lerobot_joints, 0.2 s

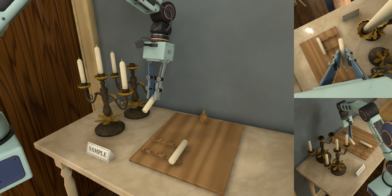R joints -4 42 -11 81 5 74 -13, 531 -39 180, -27 -3 -96, -10 99 0, 19. Torso joints 385. Camera 74 -523 428, 61 70 -37, 73 -68 -8
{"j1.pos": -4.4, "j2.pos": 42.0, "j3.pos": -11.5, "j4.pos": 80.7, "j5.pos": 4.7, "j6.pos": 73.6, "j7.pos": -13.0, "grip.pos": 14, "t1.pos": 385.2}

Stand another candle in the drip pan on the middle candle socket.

{"j1.pos": -6.8, "j2.pos": 37.1, "j3.pos": -11.4, "j4.pos": 82.9, "j5.pos": 6.2, "j6.pos": 67.5, "j7.pos": -8.7, "grip.pos": 8, "t1.pos": 385.3}
